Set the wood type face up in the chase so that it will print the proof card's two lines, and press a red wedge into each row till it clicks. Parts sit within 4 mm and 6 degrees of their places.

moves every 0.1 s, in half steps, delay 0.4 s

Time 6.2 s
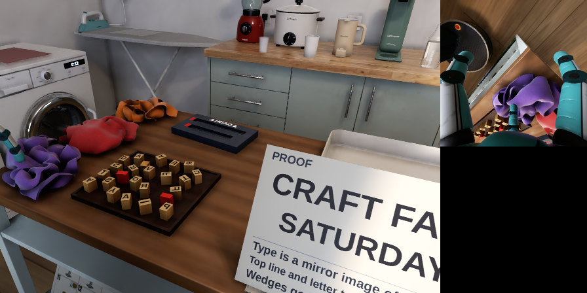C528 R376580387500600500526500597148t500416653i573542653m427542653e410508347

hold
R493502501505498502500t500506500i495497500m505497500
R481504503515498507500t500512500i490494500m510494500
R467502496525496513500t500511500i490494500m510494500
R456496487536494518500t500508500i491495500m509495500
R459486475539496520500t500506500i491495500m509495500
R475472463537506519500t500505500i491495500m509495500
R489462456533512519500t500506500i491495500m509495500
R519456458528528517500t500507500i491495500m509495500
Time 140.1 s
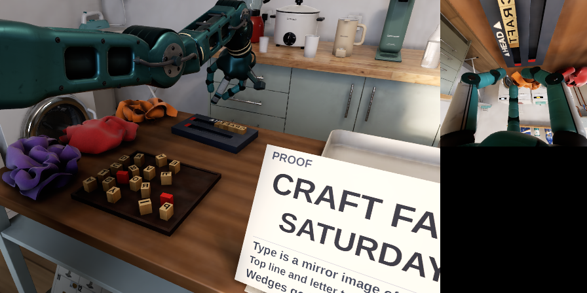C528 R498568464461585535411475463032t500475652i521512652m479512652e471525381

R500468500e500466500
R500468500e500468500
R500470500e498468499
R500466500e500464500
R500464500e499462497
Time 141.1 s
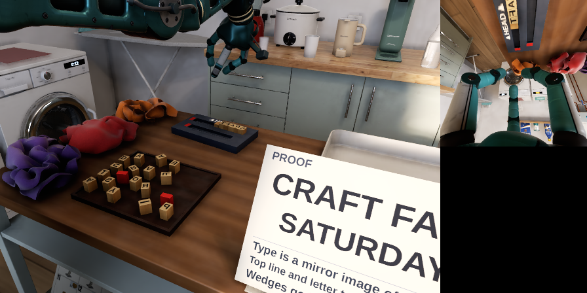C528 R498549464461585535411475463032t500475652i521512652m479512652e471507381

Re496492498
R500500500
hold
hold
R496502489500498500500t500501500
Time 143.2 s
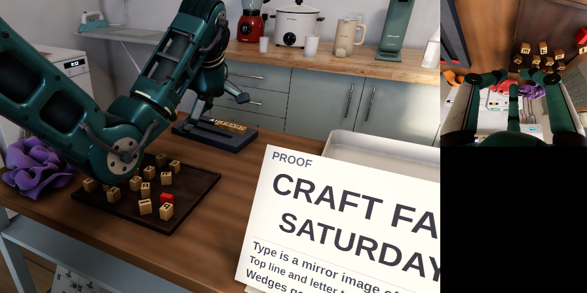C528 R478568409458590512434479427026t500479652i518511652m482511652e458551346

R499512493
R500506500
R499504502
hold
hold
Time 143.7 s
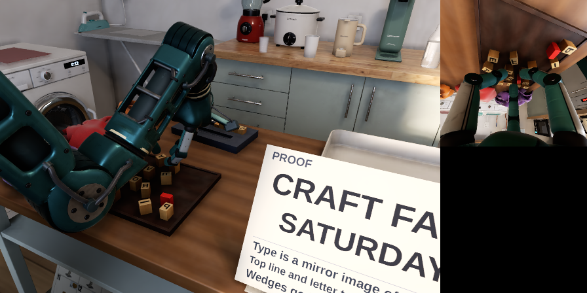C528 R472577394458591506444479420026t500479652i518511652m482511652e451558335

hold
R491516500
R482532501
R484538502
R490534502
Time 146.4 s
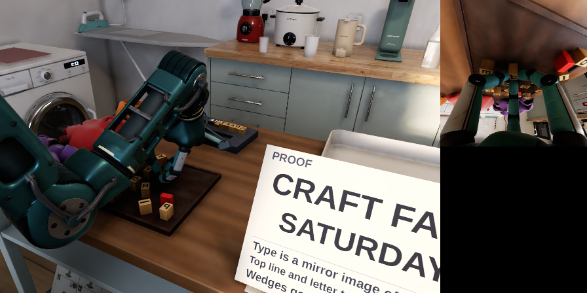C528 R469587394458591505444479420013t500484652i515508652m491505649e447561331

R548488519499600502500
R552498521500606500500
R549504522498606499500
R549512522498604499500
R542526519501586498500
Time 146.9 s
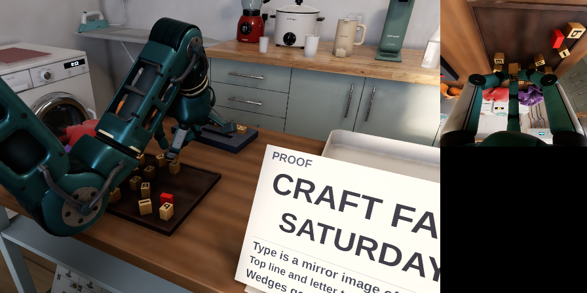C528 R475574396463590521418479446013t500484652i515508652m491505649e449559334

R527544512501558498500
R514556504498532499500
R506554501
R502542501
R500526500
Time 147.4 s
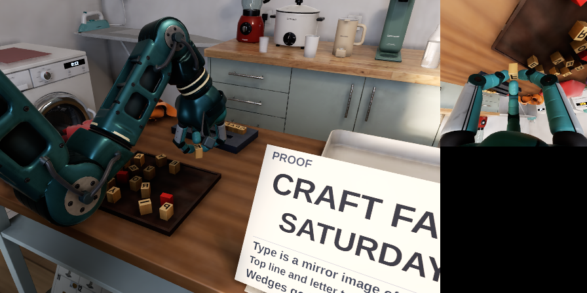C528 R489577402493590542408478532013t500484652i515508652m491505649e447558338

R498512499
hold
R500502500
hold
hold
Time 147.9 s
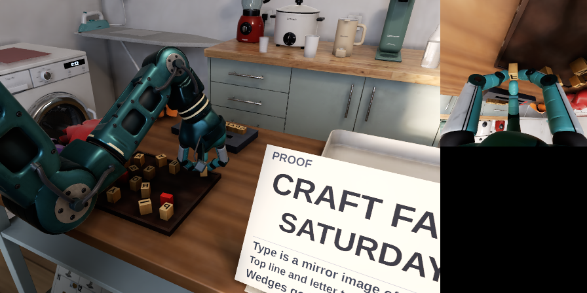C528 R491588403500591542413479544013t500484652i515508652m491505649e445560335

hold
R499500502t500502499i497498499
R499498502t500501500i499500500
Rt500499500i501500500m499501500
Rt500498500i501501500m498501500
R499500502t500498499i502501499m497502500
R501498503t500497499i502501499m497502500
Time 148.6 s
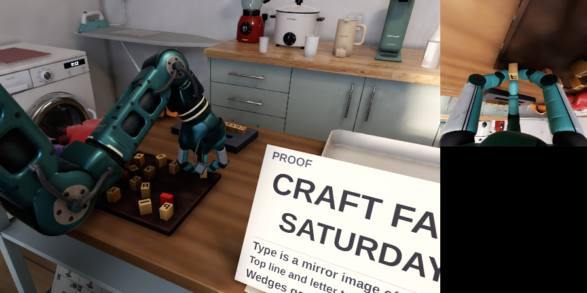C528 R491589403500591542413479544013t500484652i515509652m491505649e444560335

R499492502t500494500i505503500m493504502
R500482500m492504503
R500464500m493504503
R501448498500494500500
R503440497503466497500
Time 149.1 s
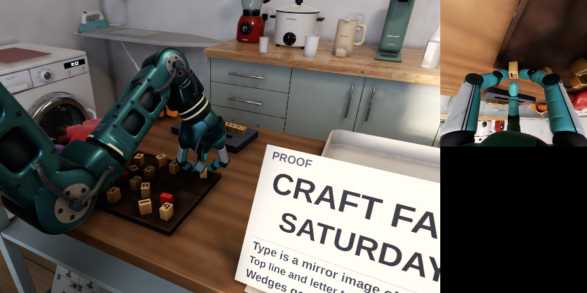C528 R491588403500591542413479544020t500480652i517510652m488507649e444560335

R506438496508432497500m498501500
R509436495510410498500
R510436493512400499500
R511438494513398501500
R511442494514400504500
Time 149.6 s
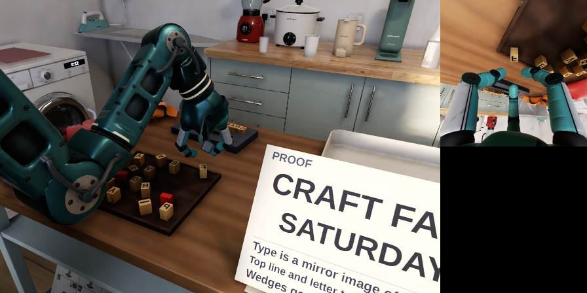C528 R491576403494590543407480529032t500475652i521512652m480512652e447558338

R510450493512410503500
R509460495509424504500
R506472496506442505500
R505482498505460504500
R501494498503480503500
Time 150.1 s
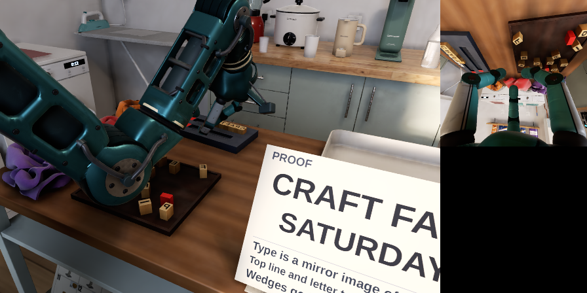C528 R492560401458586530419481444033t500475652i521512652m478512652e463552340

R500498500
hold
hold
R500506500
R500516500e500516500
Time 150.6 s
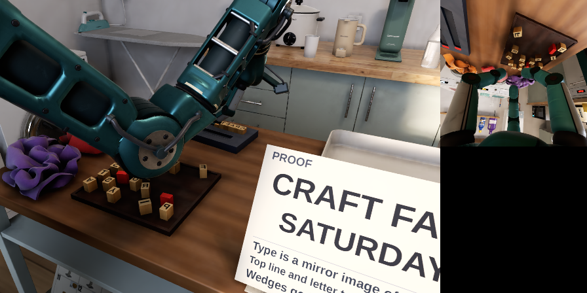C528 R493555400447583515448482417033t500475652i521512652m478512652e473543344

R500532500e500532500
R499546502e498544499
R499554502e495548498
R500550500e498546499
R500544500e500544500
R500542500e500542500
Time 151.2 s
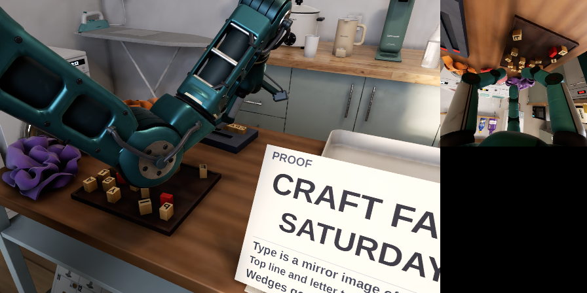C528 R493559400447583516447482417033t500475652i521512652m478512652e473547344

R500542500e500542500
R500542500e500542500
R500538500e502540501
R500526500e505534504
hold
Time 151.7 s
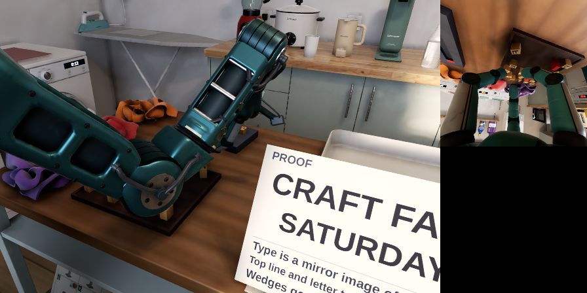C528 R493572400447583516447482417033t500475652i521512652m478512652e473559344

hold
hold
hold
hold
R486518502500498500500
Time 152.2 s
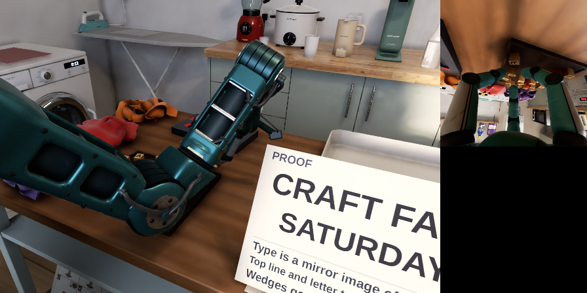C528 R493579400447583516447482417033t500475652i521512652m478512652e474568344

R473532506500496500500
R476536505
R488530503
R497526501
R500524500
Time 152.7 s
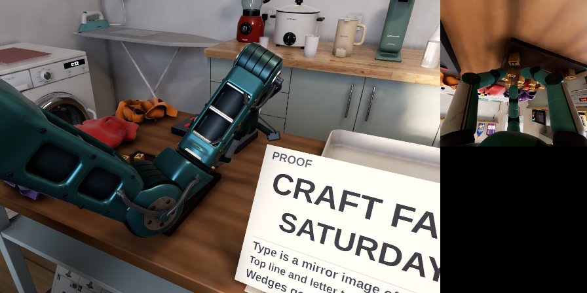C528 R492580400447583515448482417033t500475652i521512652m478512652e473568344

R500518500
R500510500
R500504500
hold
hold
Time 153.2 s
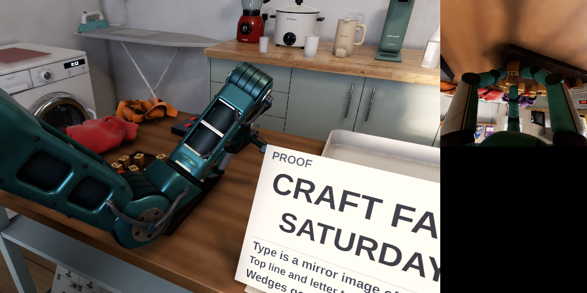C528 R489588401446583515449482416033t500475652i521512652m478512652e468572342

Rt500502500i498499500m502499500
Rt500505500i496498500m504498500
hold
Rt500505500i496498500m504498500
Rt500501500i499499500m501500500
Rt500503498i495497497m504498498
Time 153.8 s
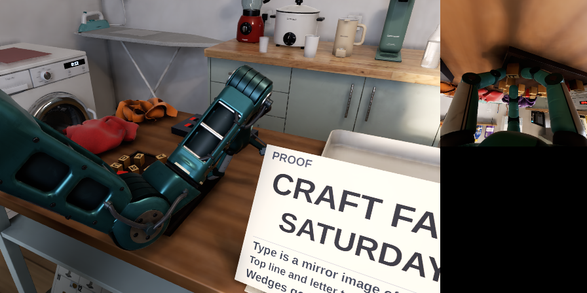C528 R489589401446583515449482416031t500477652i521512652m479512652e468572342

Rt500504497i493496496m505497497
R500496500t500506498i493496497m505497498
R500488500
R500470500
R499456502
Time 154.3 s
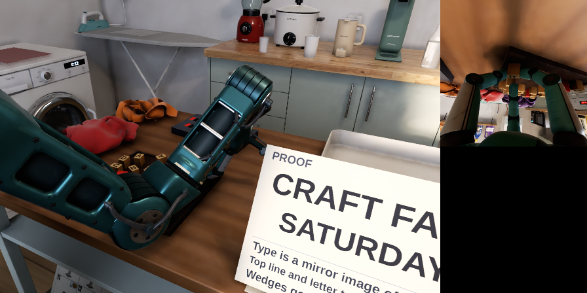C528 R489589401446583515449482416023t500480652i518510652m484509651e468572342

R501448513502504501500
R500448533502508501500
R503460567504518500500
R505476601507526499500
R506490619510532498500
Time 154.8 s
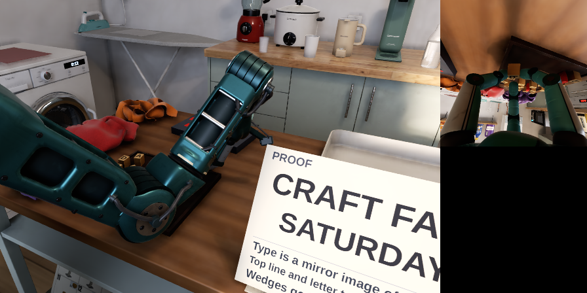C528 R489582401446583515448482416019t500481652i518510652m488507650e470570343

R504496622510534498500
R504500622510534498500
R506500623509534495500
R506506623509536495500
R505510621509534495500
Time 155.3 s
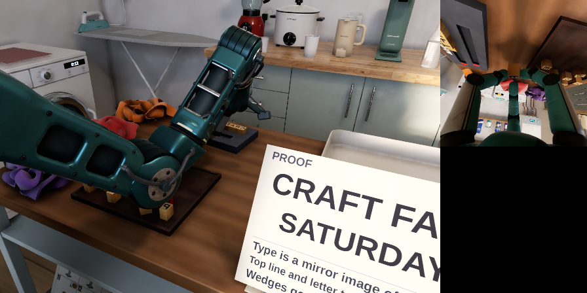C528 R490574424451582530432486428019t500481652i518510652m488507650e471563353

R504518607509530495500
R504526585509526495500
R502536549506516496500
R503542519
R502532501
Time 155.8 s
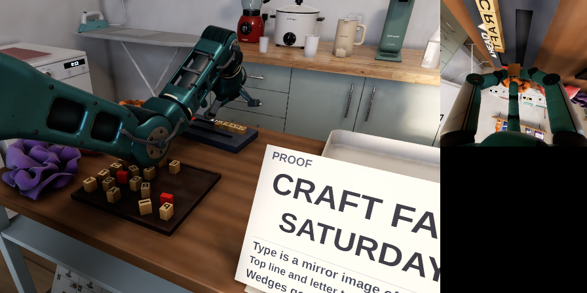C528 R492575456464580548414492449019t500481652i518510652m488507650e466554367

R501518498
R500508500
hold
hold
hold
